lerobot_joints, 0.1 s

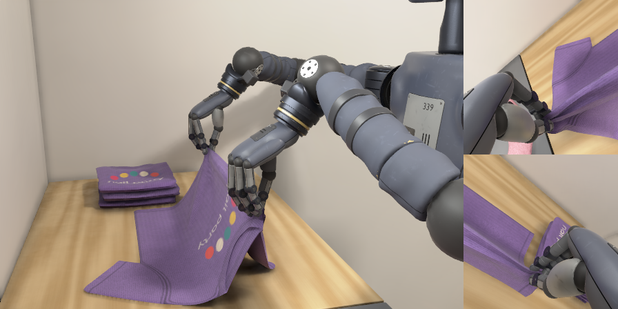R joints 95 73 -83 124 -111 77 -126, 493 -290 949, 0 0 -100, 100 -1 0, 0, tips 15 38 125, 22 53 126, 2 51 125, -12 47 121, -28 49 109. L joints 73 41 -56 124 54 -104 65, 497 144 951, 0 0 -100, -100 1 0, 1, tips 16 -37 126, 22 -53 126, 8 -53 127, -13 -47 121, -27 -49 109. Torso joints 578. Base. Camera 703 925 1226, -21 -95 -23, -98 22 -2
{"right_j1.pos": 95.3, "right_j2.pos": 72.7, "right_j3.pos": -82.6, "right_j4.pos": 124.3, "right_j5.pos": -111.3, "right_j6.pos": 76.7, "right_j7.pos": -125.9, "right_grip.pos": 0, "right_thumb_x.pos": 15.4, "right_thumb_y.pos": 37.7, "right_thumb_z.pos": 125.3, "right_index_x.pos": 21.7, "right_index_y.pos": 52.7, "right_index_z.pos": 126.4, "right_middle_x.pos": 2.2, "right_middle_y.pos": 50.7, "right_middle_z.pos": 125.3, "right_ring_x.pos": -12.4, "right_ring_y.pos": 46.7, "right_ring_z.pos": 121.3, "right_little_x.pos": -27.6, "right_little_y.pos": 48.8, "right_little_z.pos": 109.2, "left_j1.pos": 72.5, "left_j2.pos": 41.4, "left_j3.pos": -55.8, "left_j4.pos": 123.9, "left_j5.pos": 54.1, "left_j6.pos": -103.7, "left_j7.pos": 65.0, "left_grip.pos": 1, "left_thumb_x.pos": 16.2, "left_thumb_y.pos": -36.8, "left_thumb_z.pos": 125.8, "left_index_x.pos": 22.1, "left_index_y.pos": -52.7, "left_index_z.pos": 126.3, "left_middle_x.pos": 7.5, "left_middle_y.pos": -52.9, "left_middle_z.pos": 127.1, "left_ring_x.pos": -12.6, "left_ring_y.pos": -46.9, "left_ring_z.pos": 121.5, "left_little_x.pos": -27.2, "left_little_y.pos": -48.7, "left_little_z.pos": 109.1, "t1.pos": 577.6, "forward.pos": 0.0, "left.pos": 0.0, "turn_left.pos": 0.0}

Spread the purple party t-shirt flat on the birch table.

{"right_j1.pos": 98.6, "right_j2.pos": 72.7, "right_j3.pos": -80.4, "right_j4.pos": 124.3, "right_j5.pos": -107.0, "right_j6.pos": 80.5, "right_j7.pos": -127.2, "right_grip.pos": 0, "right_thumb_x.pos": 19.6, "right_thumb_y.pos": 73.6, "right_thumb_z.pos": 107.6, "right_index_x.pos": 19.1, "right_index_y.pos": 30.7, "right_index_z.pos": 115.8, "right_middle_x.pos": 4.5, "right_middle_y.pos": 40.9, "right_middle_z.pos": 120.1, "right_ring_x.pos": -12.4, "right_ring_y.pos": 47.2, "right_ring_z.pos": 121.1, "right_little_x.pos": -27.9, "right_little_y.pos": 49.4, "right_little_z.pos": 109.1, "left_j1.pos": 80.3, "left_j2.pos": 42.6, "left_j3.pos": -58.8, "left_j4.pos": 123.9, "left_j5.pos": 60.6, "left_j6.pos": -103.8, "left_j7.pos": 67.5, "left_grip.pos": 0, "left_thumb_x.pos": 19.2, "left_thumb_y.pos": -75.0, "left_thumb_z.pos": 107.6, "left_index_x.pos": 18.7, "left_index_y.pos": -30.7, "left_index_z.pos": 115.8, "left_middle_x.pos": 4.7, "left_middle_y.pos": -40.8, "left_middle_z.pos": 120.8, "left_ring_x.pos": -12.6, "left_ring_y.pos": -46.8, "left_ring_z.pos": 121.4, "left_little_x.pos": -27.1, "left_little_y.pos": -48.7, "left_little_z.pos": 109.1, "t1.pos": 575.6, "forward.pos": 0.0, "left.pos": 0.0, "turn_left.pos": 0.0}
